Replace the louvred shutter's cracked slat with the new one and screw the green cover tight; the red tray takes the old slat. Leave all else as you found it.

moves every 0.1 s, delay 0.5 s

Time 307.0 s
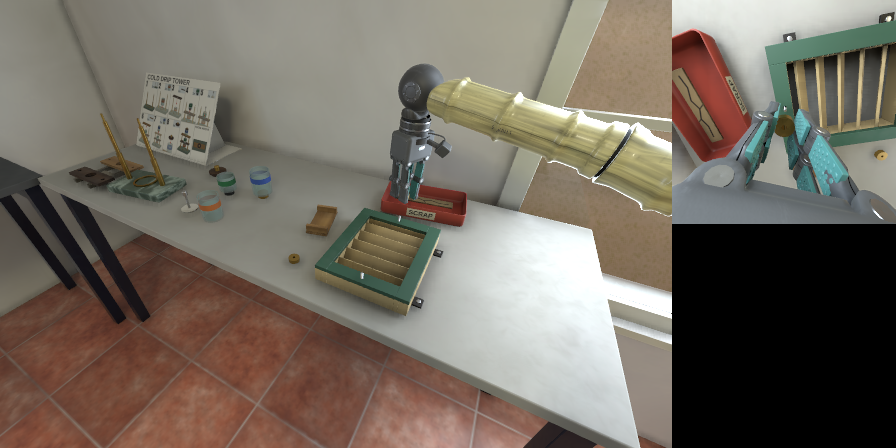C536 R541592410500600499418499443022e627553327

R499515499
R499522499
R499523499e503514501
R499520500e502512501
R499514500e501508501
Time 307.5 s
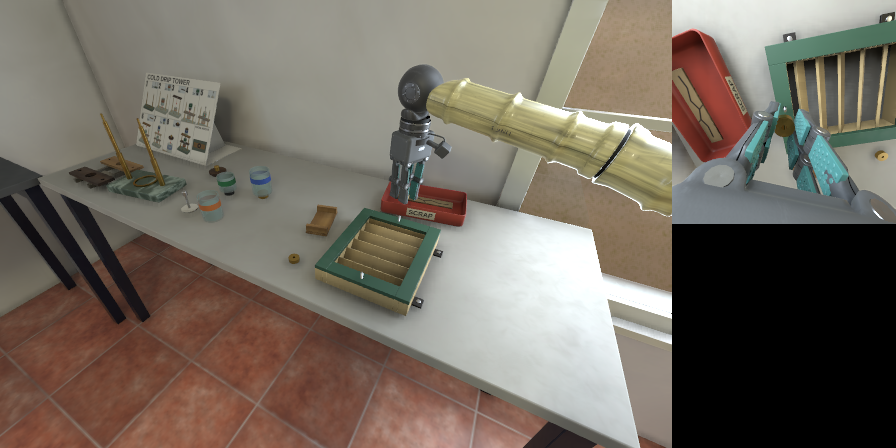C536 R541593410500600499418499443022e627553328

R499509499
R499506499
R500504500
hold
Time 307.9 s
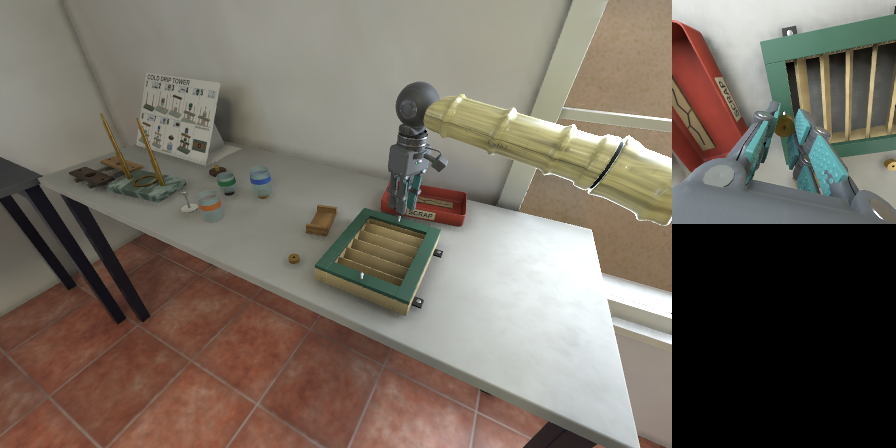C536 R540601409500600499418500443022e628558328

hold
hold
R499501500
R499502500
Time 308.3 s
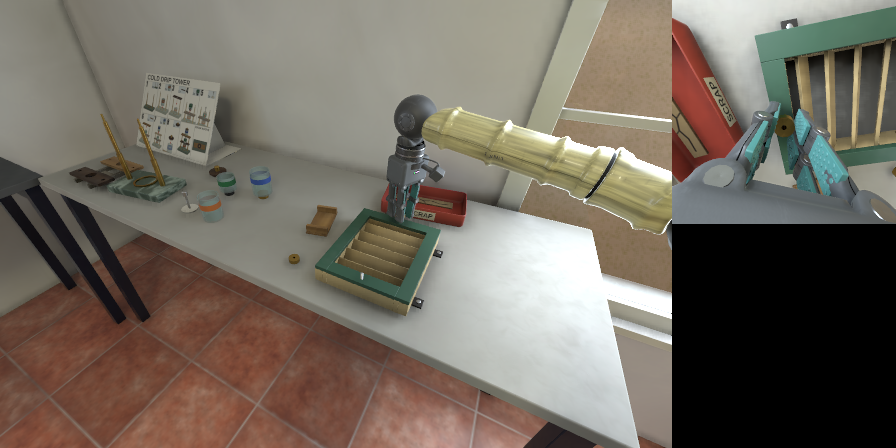C536 R540606409500600500418500443022e629560328

R500504500
R500505500
R500504500501503500500
R500501500501509500500
R500501500500525500500
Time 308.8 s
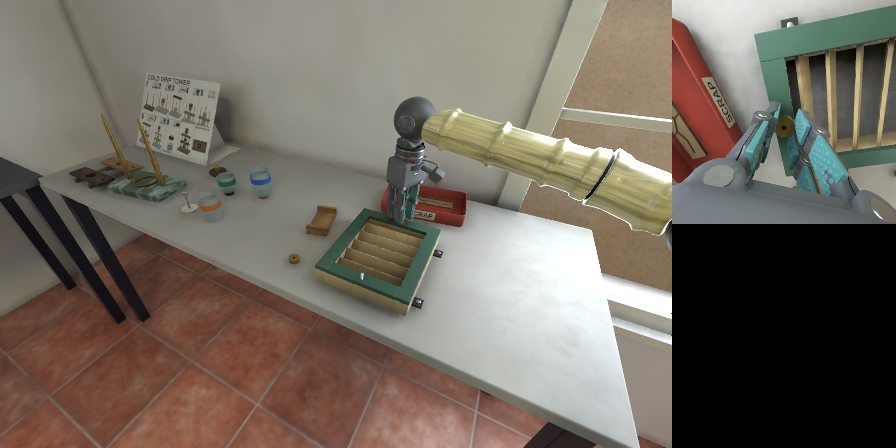C536 R540607409500600499418499443022e629561328

R500501500500540500500
R500500500500548500500e500496499
R500500500500550500500
R500500500500550500500
